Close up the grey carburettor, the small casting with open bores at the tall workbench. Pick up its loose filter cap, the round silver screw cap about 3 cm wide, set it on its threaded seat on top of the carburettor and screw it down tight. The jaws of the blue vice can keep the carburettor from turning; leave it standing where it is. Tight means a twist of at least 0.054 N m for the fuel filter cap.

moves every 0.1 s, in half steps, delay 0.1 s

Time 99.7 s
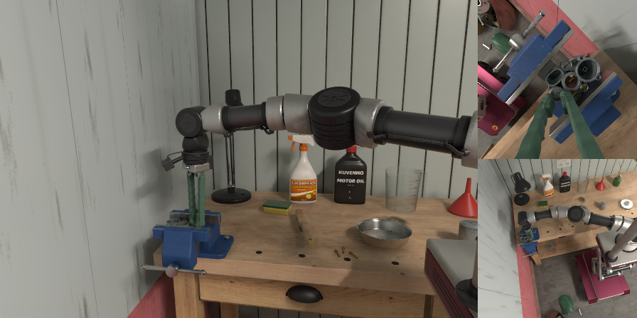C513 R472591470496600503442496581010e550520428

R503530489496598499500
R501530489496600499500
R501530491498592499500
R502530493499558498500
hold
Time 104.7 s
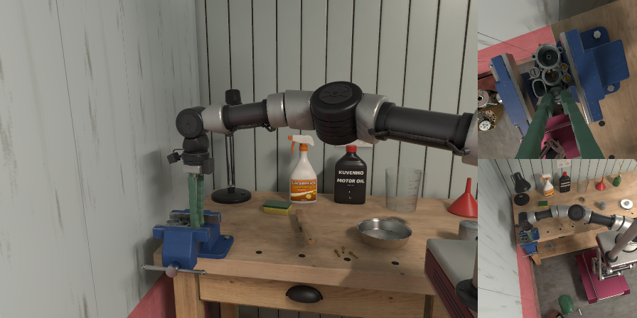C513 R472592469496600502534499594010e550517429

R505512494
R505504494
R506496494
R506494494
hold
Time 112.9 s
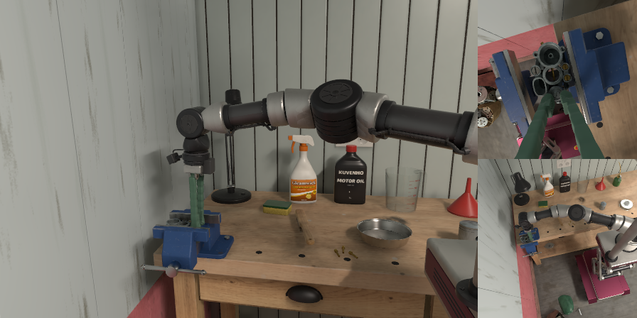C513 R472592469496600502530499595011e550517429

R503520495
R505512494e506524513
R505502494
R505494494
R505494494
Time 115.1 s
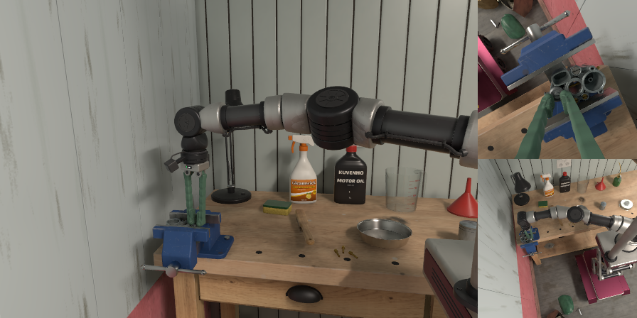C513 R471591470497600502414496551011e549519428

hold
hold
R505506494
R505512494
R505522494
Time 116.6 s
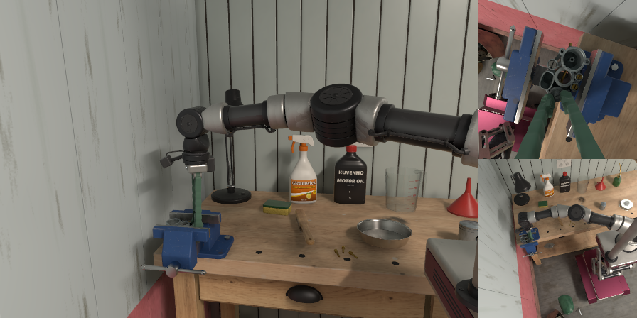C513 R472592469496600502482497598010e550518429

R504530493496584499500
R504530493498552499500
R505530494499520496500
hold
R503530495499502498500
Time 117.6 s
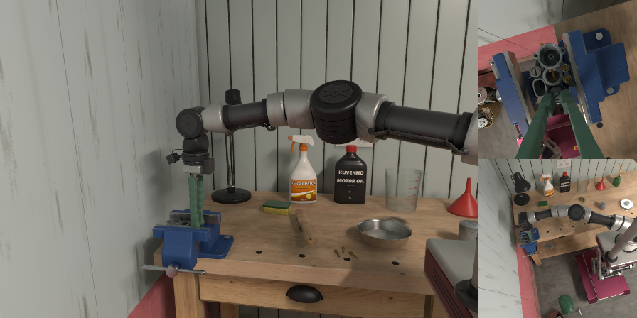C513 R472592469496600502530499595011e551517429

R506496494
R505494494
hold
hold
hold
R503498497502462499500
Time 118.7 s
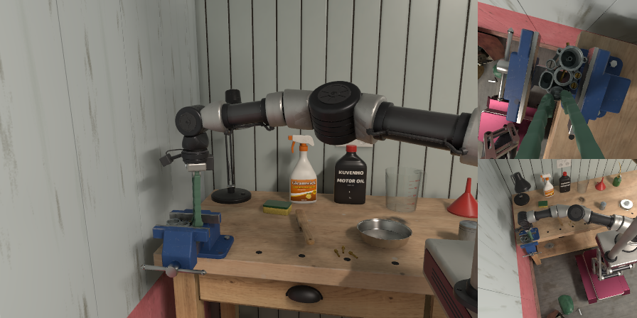C513 R472591470497600502463497593011e550517429

R501500498504412499500
R501500498504416499500
R503502495502448499500
R504504493500482500500
R504504493
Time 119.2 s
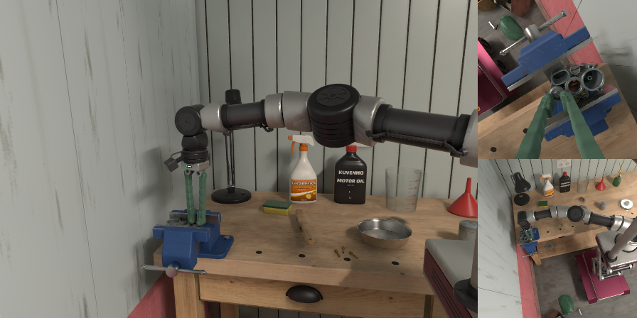C513 R471591470497600502415496552011e549518428

hold
hold
hold
R505504494
R505510494
R505520494
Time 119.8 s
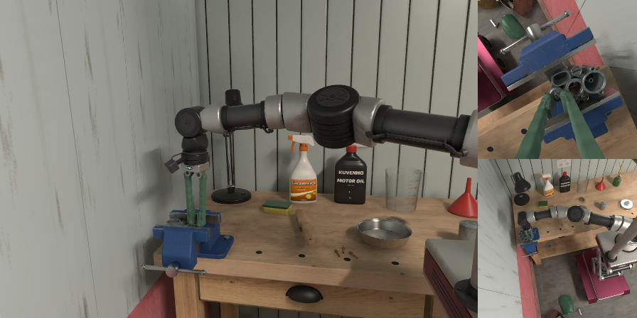C513 R471591470496600502414496551011e549519428

R505528494
R505530494e499540509
R505530494501506498500
R505530494499538498500
R506530492498570499500
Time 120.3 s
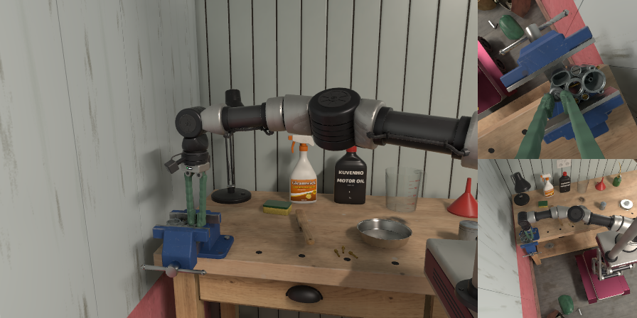C513 R471592470496600503417495555011e549520428

R505530490496588501500
R503530489498588501500
R503530489498588501500
R501530489498590501500
R501530491496590499500
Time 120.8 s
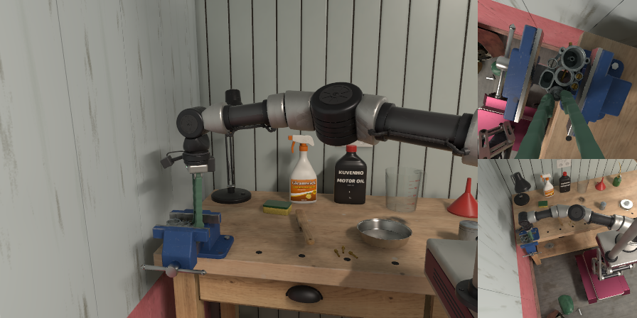C513 R472592469496600503482497598011e551518429

R500530492498584499500e499536502
R500530494499554498500
hold
hold
hold
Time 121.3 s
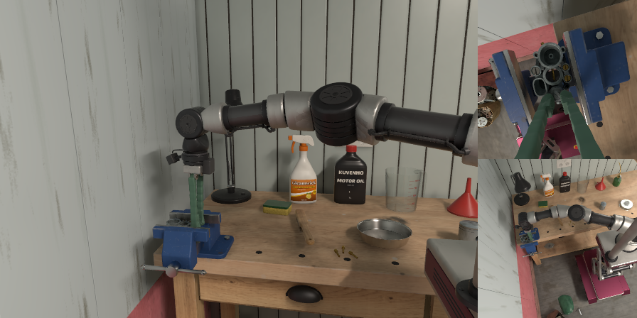C513 R472592468497600502530499595011e550518429

R503522495
R505512494
R505504494
R505496494
R505494494
R505494494
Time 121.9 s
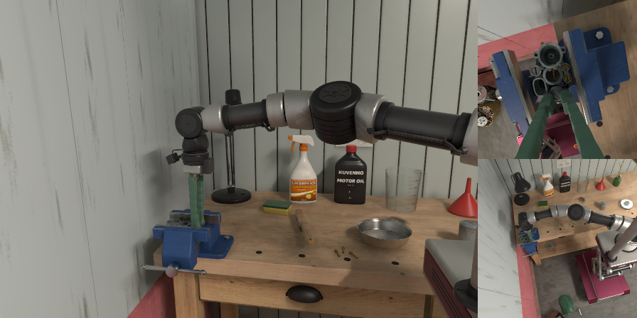C513 R472591468497600502530499595011e551517429

hold
hold
R501498498502464499500
R502496499502428499500
R502498499502414499500
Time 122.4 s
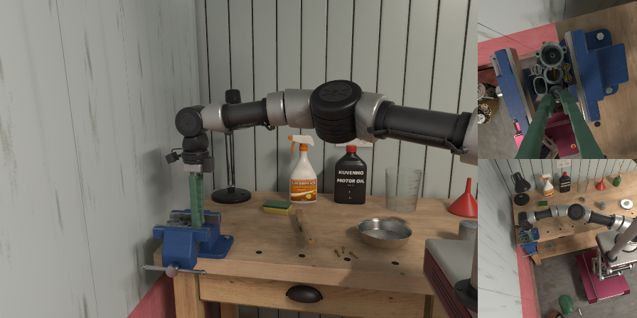C513 R472591469497600502512498599011e551517429

R502500499502412499500
R501500498504412499500
R503500497504412499500
R503498497504410499500
R501500498502416499500
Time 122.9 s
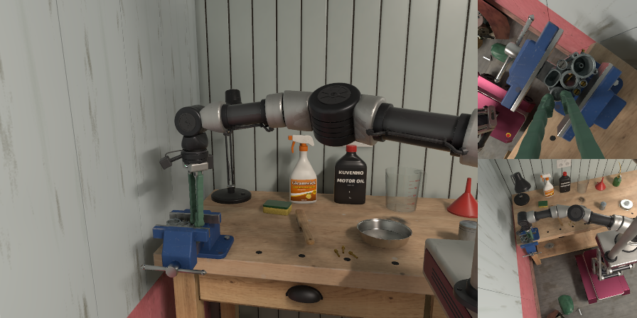C513 R472591469497600502442496581011e550518429

R501502496502448499500
R503504495
hold
R506500494500500500500
hold
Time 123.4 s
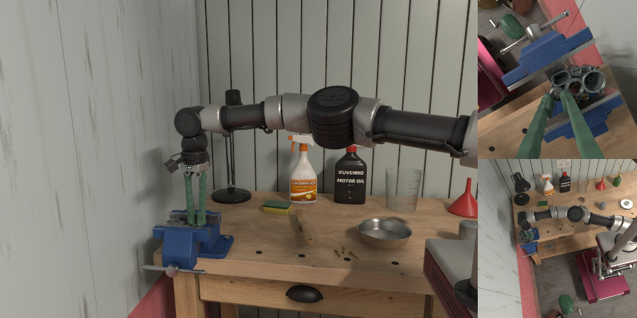C513 R471591470497600503415496552011e549519428

hold
R505506494
R505514494
R505522494
R503532495
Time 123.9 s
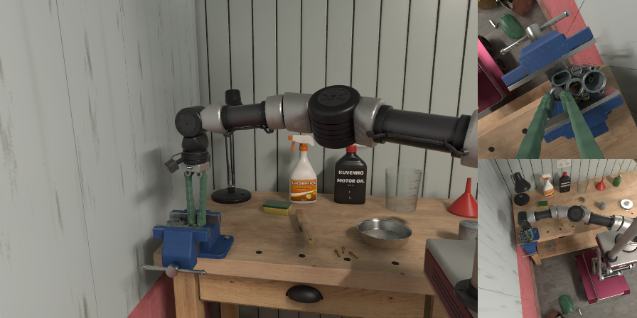C513 R472591470496600503415496552011e550519428

R505532494
R505532494499506498500
R505532494499536498500
R506532492498570499500e503532510
R506530492496586499500e503530510
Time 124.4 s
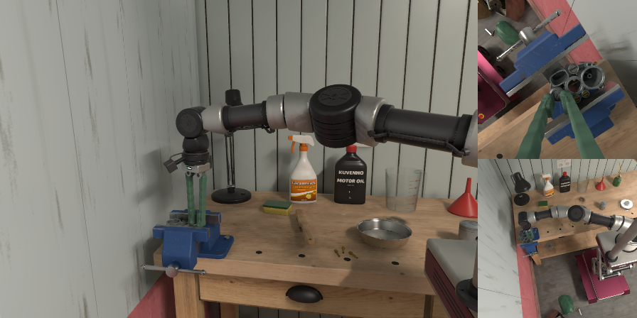C513 R472592470496600503431495572010e550519429

R506530492496592499500e502528508
R506530492498592499500
R506530492498590499500
R504530493496590499500
R504530493496584499500
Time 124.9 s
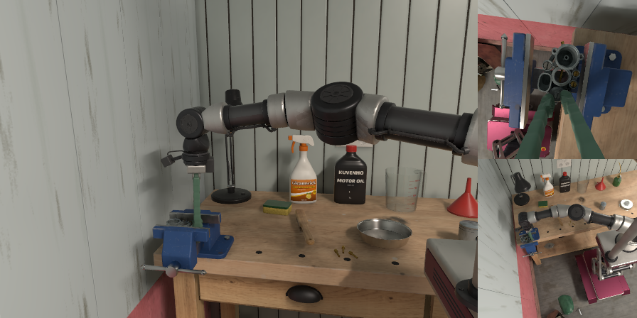C513 R472592469496600503499497600010e551518430

R505530494498554499500
hold
hold
hold
R505522494
R505512494
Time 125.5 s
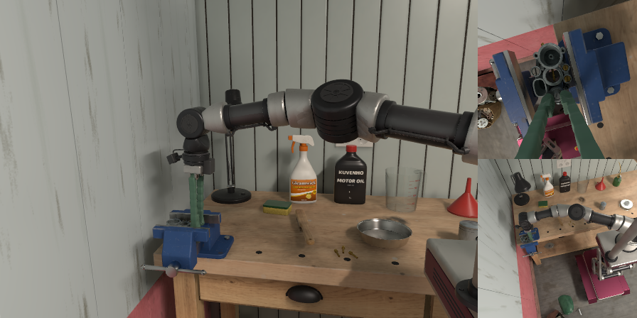C513 R472592469496600502530499595010e551516429

R505502494
R506496494
R505494494
R503494495
hold
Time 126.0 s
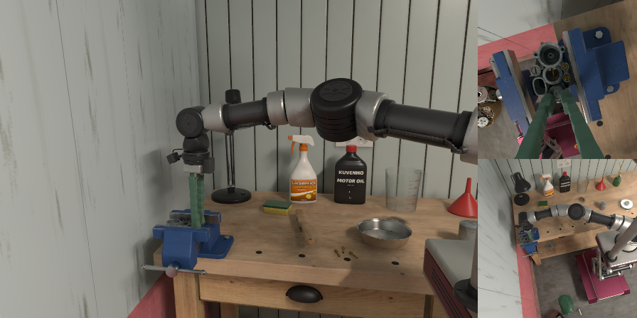C513 R472591468497600502531499595011e551516429

hold
R503498497502464499500
R502496499504426499500
R502498499504412499500
R504498499504410499500
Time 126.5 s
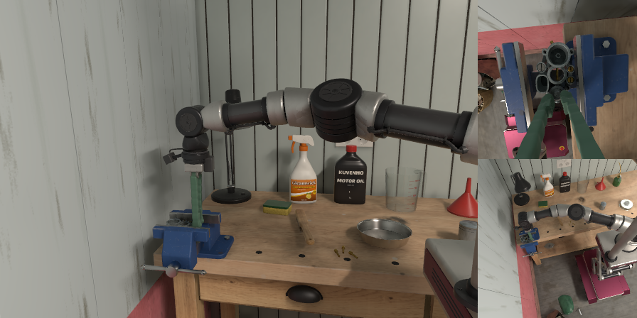C513 R472591469497600502505498600011e551516429

R504498499503410497500
R502498499501412498500e495536497
R499500496502412499500
R504502499504418499500
R503502497502448499500
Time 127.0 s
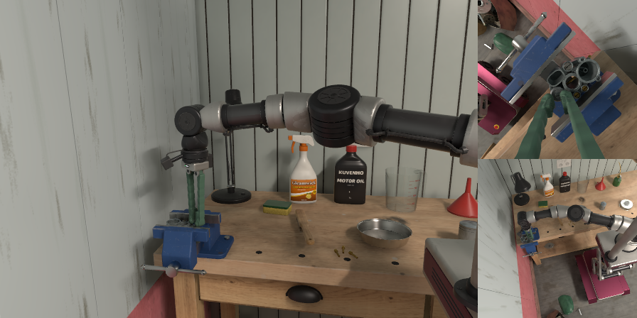C513 R472590470497600502429496570011e550519429

R503504495
R502504493
hold
hold
hold
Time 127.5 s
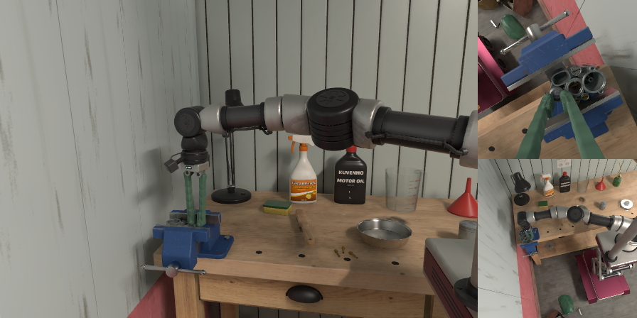C513 R471591470497600502415496552011e549520428

R505506494
R506512494
R506520494
R506528494
R506530494
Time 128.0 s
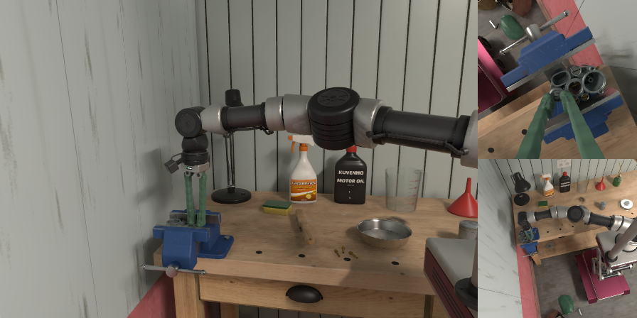C513 R471592470496600502415496552011e549520428

R506530494499504498500
R506530494499536498500
R508530491498570499500
R508530491498586499500
R505530490498590499500
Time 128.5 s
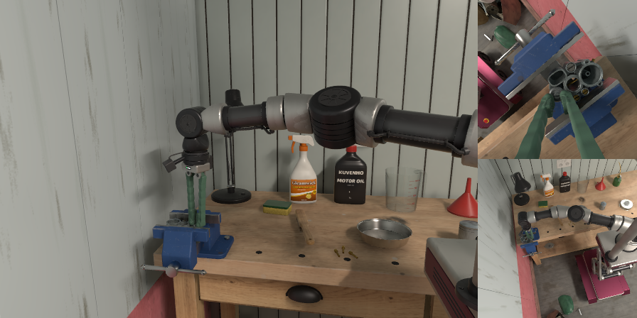C513 R472592470496600502437496578011e550519429

R505530488498592499500e502530508
R503530489496590499500
R503530489496590499500
R501530491498586499500
R502530493499554498500
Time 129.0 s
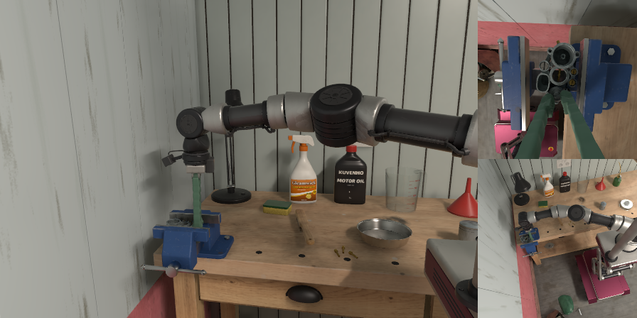C513 R472592469496600502508498600010e550518429

hold
R503530495499504498500
hold
hold
hold
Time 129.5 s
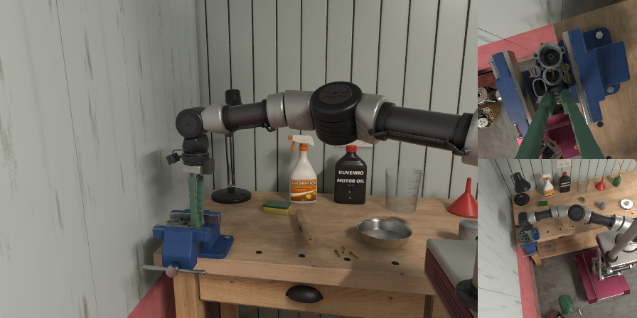C513 R472592468496600502531499595010e550517429

R505520494
R505512494
R505504494
R506496494
R506494494
hold
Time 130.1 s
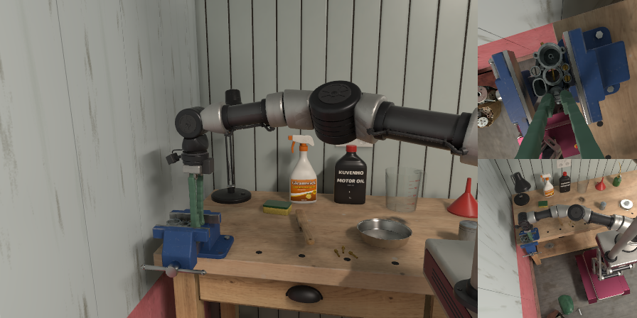C513 R472592468497600502531499595011e551517429

hold
hold
R501498498502466499500
R502496499502430499500
R502498499502416499500
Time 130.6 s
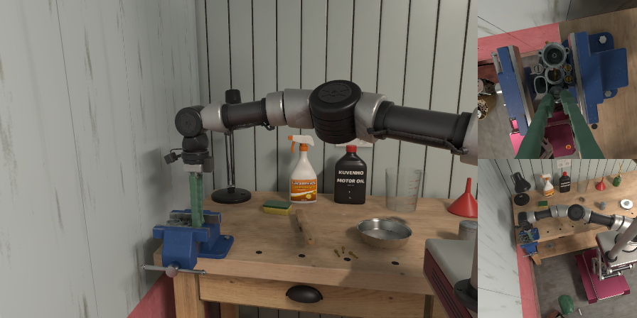C513 R472591469497600502513498599011e551517429

R502498499502416499500
R503498497504416499500
R503500495504416499500
R501500498504416499500
R501500498502420499500
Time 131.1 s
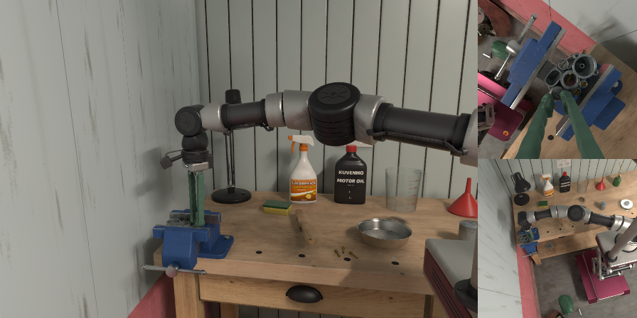C513 R472591470497600503432496574011e550518428

R503502495502452499500
R505504494
R505502494500498500500
hold
hold
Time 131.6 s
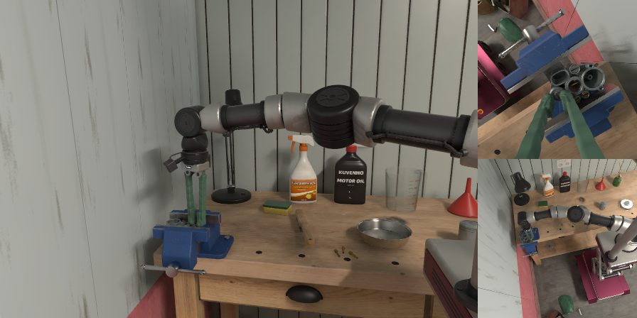C513 R472591470497600502418496557011e549519428

R505508494
R505516494
R505528494e505534511
R503538495e505540509
R505540494e499540504
R505540494499506498500
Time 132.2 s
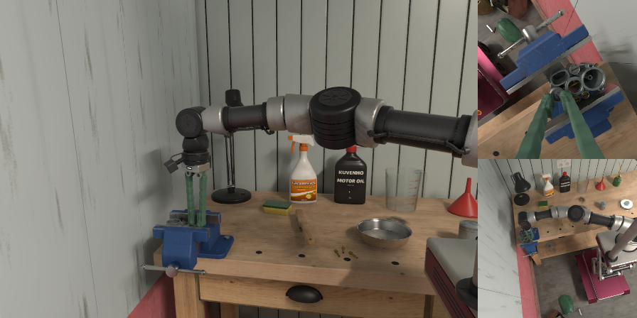C513 R472592470496600503418495557010e550520429

R504538493499534498500
R504538493498564499500
R506538492498578499500
R506538492498580499500
R504538493498582499500
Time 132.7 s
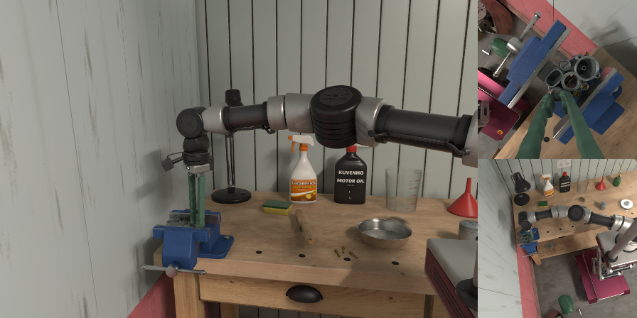C513 R472592470496600503446496584010e550519429

R504538493498574499500
R505538494498548499500
hold
hold
hold
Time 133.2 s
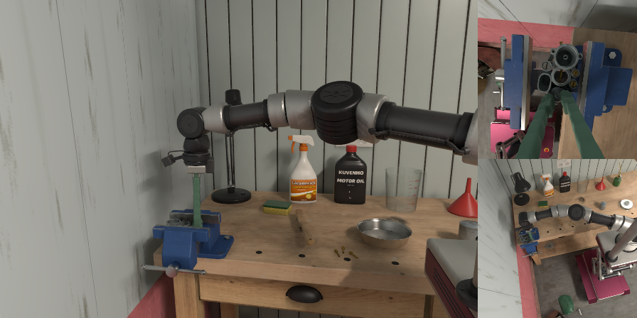C513 R472592469495600502494498600010e551517429

R505526494
R505516494
R506506494
R506496494
R505494494
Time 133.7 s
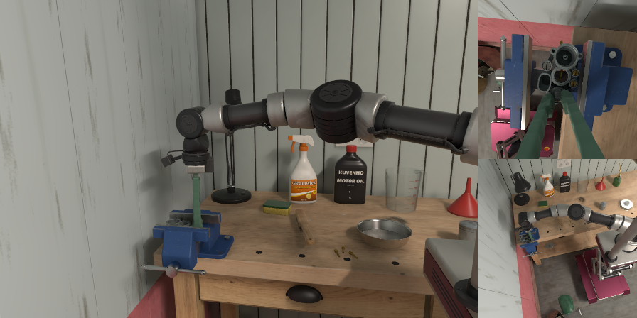C513 R472592469496600502494498600011e551517430

hold
hold
hold
R503498497502466499500
R504496499504432499500
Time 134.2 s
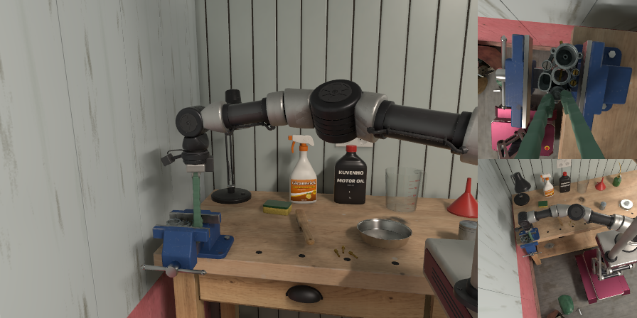C513 R472591469497600502485497599011e551516429

R502498499504418499500e497530505
R502498499504418499500
R504502499503418497500
R501498498502422499500
R502502493502452499500
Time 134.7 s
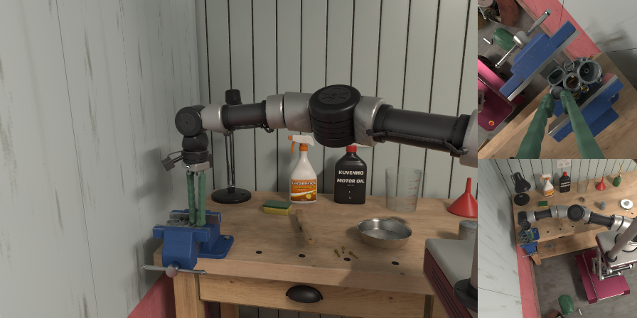C513 R472591470497600502421496561011e550519429

R503504497502482499500
hold
hold
hold
hold
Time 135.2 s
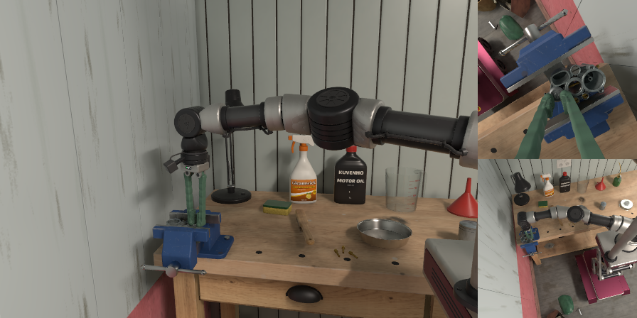C513 R471591470497600503416496554011e549520428

R504506493
R504514493
R504526493
R505538494
R505540494
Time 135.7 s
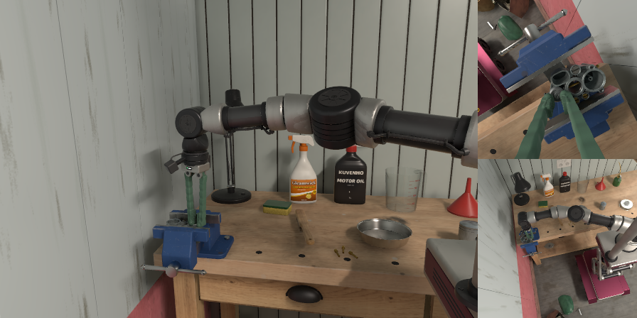C513 R471592470496600503416495554011e550520428

R505538494499506498500
R504538493498538499500
R506538492498574499500
R505538490498590499500
R505538490498592499500
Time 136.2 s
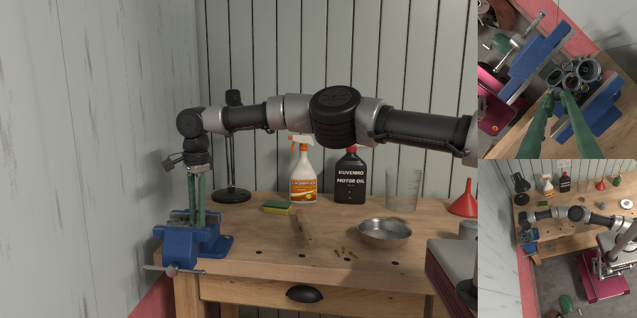C513 R472592470496600502441496581011e550519428

R503538491498596499500e507532508
R503538491498588499500
R501538491498556499500
hold
hold
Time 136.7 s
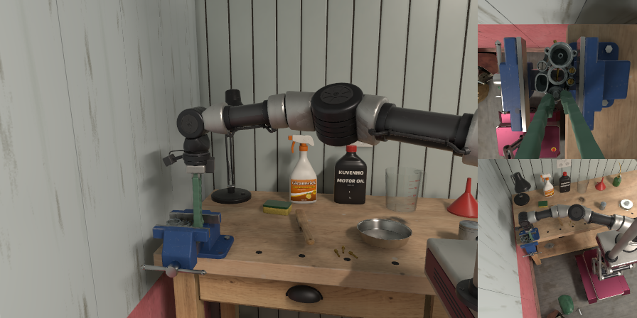C513 R472592469496600503505498600011e551518429

hold
R502526493
R504516493
R505502494
R506490492
R506478492
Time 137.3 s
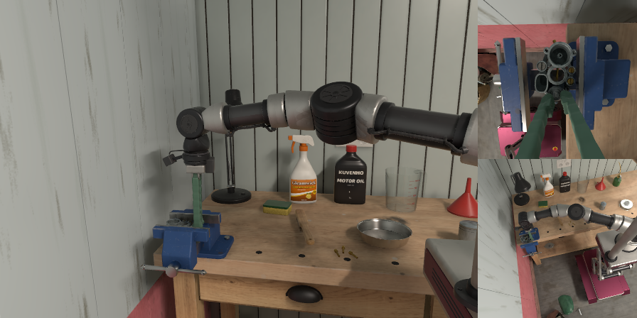C513 R473592469497600502505498600011e551517430

R505464494500502500507
R505448494501502502500
R508434491503500503537
R514432492507500510500
R517442488509500516500e574438551
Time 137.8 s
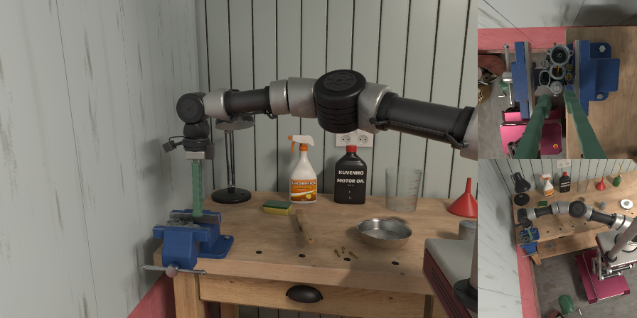C513 R474579468495600504506496600044e557504432

R521450485510500518521
R524454482513500521500
R531456478516500524500
R541460471514500525500
R546468467511500522500
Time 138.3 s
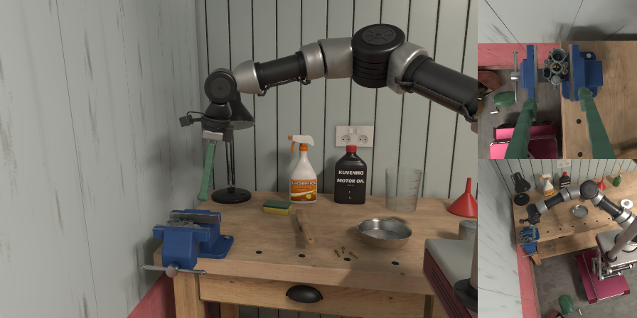C513 R480566464475595517508484598070e581481438

R545480470508500514500e575458513
R537488472504500507500e557478514
R523494480e538494514
R513498488500498500500
R506500494
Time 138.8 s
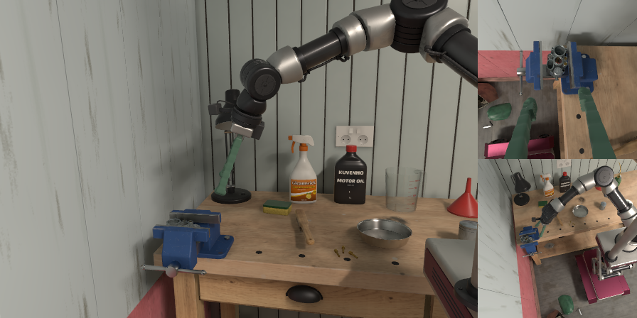C513 R490561458465591523510479597070e591470436

R503500495
R501500496
hold
hold
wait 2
R497500497
